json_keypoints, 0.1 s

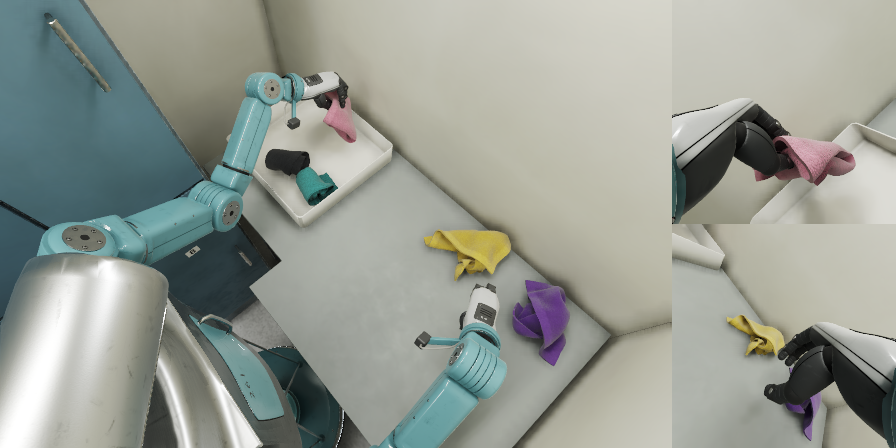R 544 -191 938, 16 6 -98, 93 33 18, 44, tips 15 17 124, 21 76 125, 4 77 126. L 678 383 991, 39 -8 -92, -91 14 -40, 8, tips 5 -29 124, 21 -49 125, 6 -55 127. Base. Camera 258 -181 1744, 23 37 -90, 76 -64 -7
{"right": {"points": [524.4, -198.4, 1056.3, 514.5, -201.9, 932.5, 573.8, -180.5, 943.7], "thumb": [15.2, 17.3, 124.1], "index": [21.0, 76.1, 125.4], "middle": [4.0, 76.5, 125.5]}, "left": {"points": [631.2, 392.1, 1101.4, 665.3, 384.9, 985.7, 690.3, 381.0, 996.6], "thumb": [5.2, -29.4, 123.8], "index": [21.4, -48.8, 124.9], "middle": [6.4, -55.1, 126.8]}, "base": [0.0, 0.0, 0.000]}

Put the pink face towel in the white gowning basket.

{"right": {"points": [524.4, -198.4, 1056.0, 514.3, -202.1, 932.2, 573.9, -180.5, 943.4], "thumb": [15.2, 17.4, 124.1], "index": [21.1, 76.4, 125.8], "middle": [4.7, 76.4, 125.1]}, "left": {"points": [636.6, 451.6, 1092.5, 677.2, 453.8, 979.1, 695.4, 454.8, 987.4], "thumb": [17.8, -62.7, 111.6], "index": [18.7, -31.1, 115.7], "middle": [5.2, -41.5, 119.6]}, "base": [-0.1, 0.0, 0.000]}
